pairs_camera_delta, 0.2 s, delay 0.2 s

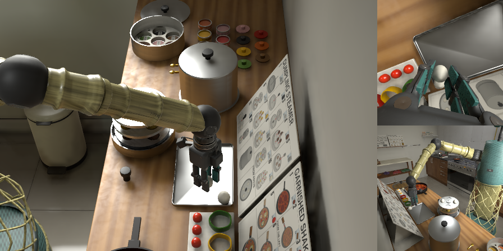R 52 153 1662, 5 71 70, 65 -56 51, 33. Camera 1348, -5 -72 -70

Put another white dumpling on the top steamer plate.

position x=-18 y=-19 z=+4 rotation rx=-0.2 ry=-3.2 rz=-3.1 grip=-1
